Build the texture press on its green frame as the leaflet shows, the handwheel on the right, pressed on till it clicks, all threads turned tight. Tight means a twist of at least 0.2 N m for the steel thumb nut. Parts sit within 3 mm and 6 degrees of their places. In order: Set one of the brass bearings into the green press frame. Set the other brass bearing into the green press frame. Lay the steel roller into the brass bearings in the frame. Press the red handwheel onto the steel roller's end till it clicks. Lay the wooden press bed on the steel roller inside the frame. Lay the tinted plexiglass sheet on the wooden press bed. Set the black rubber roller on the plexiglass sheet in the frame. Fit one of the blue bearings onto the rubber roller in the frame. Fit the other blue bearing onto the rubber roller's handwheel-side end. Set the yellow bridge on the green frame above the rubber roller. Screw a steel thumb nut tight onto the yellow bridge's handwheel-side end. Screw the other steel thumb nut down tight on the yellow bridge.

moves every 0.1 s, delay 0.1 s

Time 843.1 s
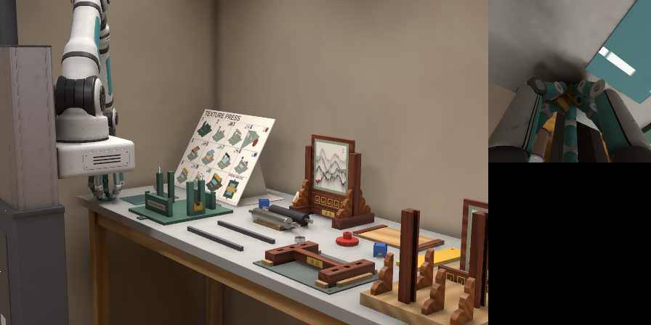C510 R392621781500600500527500404019t500480647i516496646m508514645r492514645l483496645e394465739

Rt500516491m494486491r506484490l518503489
Rm495485492l518503490
hold
Ri481503489m496485492r505483491
hold
R500495499
R500489499
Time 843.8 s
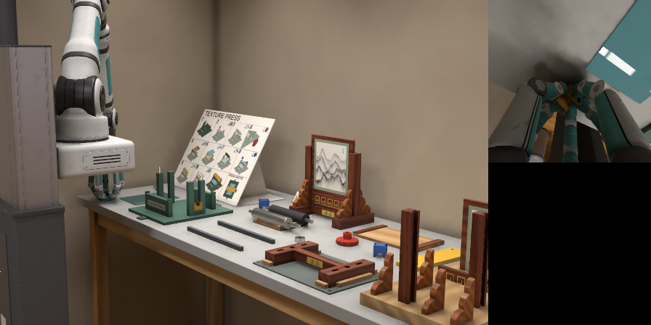C510 R392621781500600500527500404018t500480647i516496646m508514644r492514645l483495646e394465739

R501482499m497485493r504483491
R501477499
R500477499
R500479499t500517490i481504488m498486492r503483491l519503489
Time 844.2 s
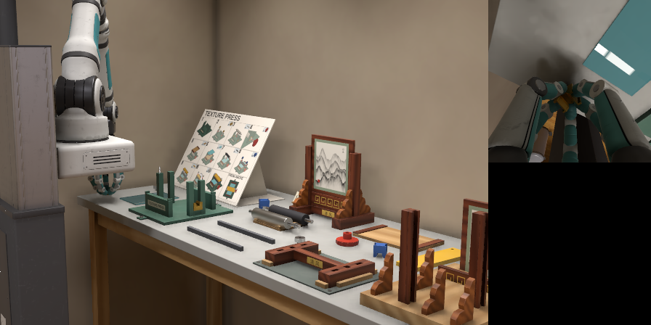C510 R392614781500600500527500404018t500480647i516496646m508514645r492513645l483495646e395461734

R500487499
hold
R500499499t500518490m499486493r502483491
hold
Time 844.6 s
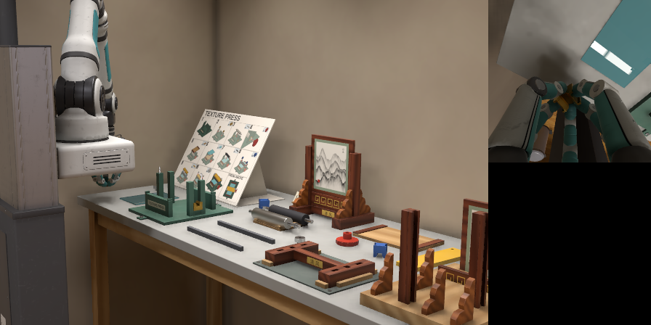C510 R392609781500600500527500404018t500480647i515496646m508513644r492513645l483495646e395458729

Ri501499499l499499499
Rt500515492i504499500m500490496r501489495l496499500
hold
Ri504499500l496499500
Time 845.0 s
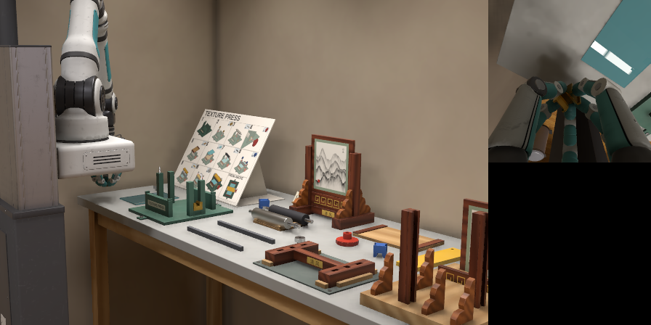C510 R392609781500600500527500404018t500479647i518495645m508513645r492513645l480494646e395458729

Ri504499500m499490495l496499500
hold
Ri504499500l496498500
Ri504499500l495498501
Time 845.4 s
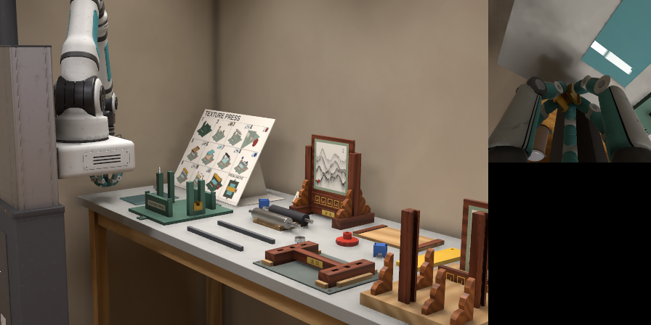C510 R392609781500600500527500404018t500479647i522494645m508513644r492513645l477493645e395458729

hold
hold
R508487496500498500500i510496501l490497501
R517474493499495500500l490497501
